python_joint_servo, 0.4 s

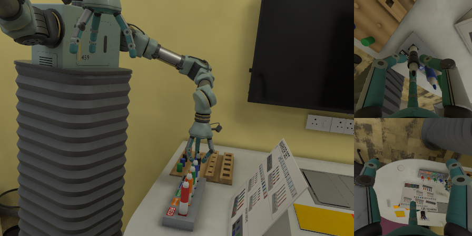R joints 112 52 -80 120 -114 135 113, 377 -242 517, 0 0 -100, 0 100 0, 142, tips 0 -82 147, 71 41 147, -71 41 147. L joints 66 44 -94 103 -138 89 40, 451 227 127, 0 0 -100, 100 7 0, 32, tips 0 24 147, 21 -12 146, -21 -12 147. Torso joints 490. Base. Camera 957 -818 534, -50 84 -21, 85 52 9
right.servo_j([1.961, 0.905, -1.397, 2.088, -1.988, 2.355, 1.964])
right.gripper.move(0.142)
right.move_thumb(0.000, -0.082, 0.147)
right.move_index(0.071, 0.041, 0.147)
right.move_middle(-0.071, 0.041, 0.147)
left.servo_j([1.160, 0.768, -1.636, 1.791, -2.401, 1.547, 0.697])
left.gripper.move(0.032)
left.move_thumb(0.000, 0.024, 0.147)
left.move_index(0.021, -0.012, 0.146)
left.move_middle(-0.021, -0.012, 0.147)
torso.move(0.490)
base.move(0.000, 0.000, 0.000)

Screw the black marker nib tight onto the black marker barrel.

left.servo_j([1.025, 0.765, -1.437, 1.793, -2.528, 1.699, 1.525])
left.gripper.move(0.033)
left.move_middle(-0.021, -0.013, 0.147)
